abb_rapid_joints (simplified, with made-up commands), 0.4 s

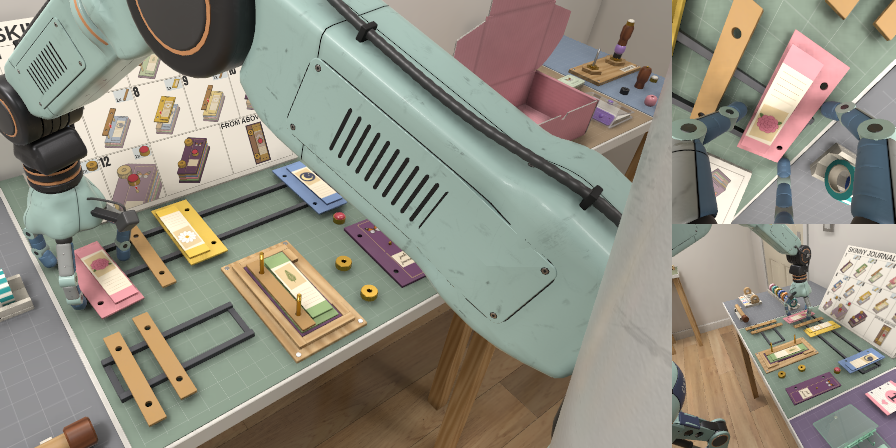R joints -17 54 67 -3 50 -76, 585 189 16, 0 0 -100, -9 100 0, 93, tips 0 -55 146, 48 27 147, -47 27 147. Torso joints 274. Base. Camera -40 278 582, 59 -50 -64, -59 -80 7
MoveAbsJ [-17.3,54.5,67.5,-3.4,50.5,-75.8], v10, fine, tool0;
g_MoveTo 93.4;
Set_thumb [0.0,-54.7,146.3];
Set_index [47.5,27.4,146.6];
Set_middle [-47.3,27.1,146.8];
Set_torso [273.6];
Set_base [0.0,0.0,0.0];

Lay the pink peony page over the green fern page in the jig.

MoveAbsJ [-17.3,55.1,67.1,-3.5,50.2,-75.8], v10, fine, tool0;
g_MoveTo 86.7;
Set_thumb [0.0,-48.7,146.3];
Set_index [41.9,24.3,146.3];
Set_middle [-42.1,24.1,146.7];
Set_base [-0.2,-0.2,0.0];
